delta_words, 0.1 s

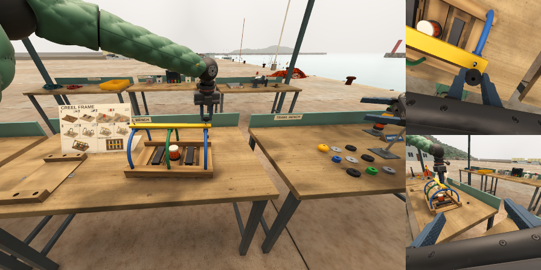R 610 178 481, -81 7 58, 54 -26 80, 110. L 15 266 594, 0 100 0, 99 0 16, 29. Base. Head -4 31. Camera 533, 0 52 85, 100 0 0

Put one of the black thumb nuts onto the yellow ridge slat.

R right 0 L left 1 down 4 away 5 close 28 B500500500 E501500
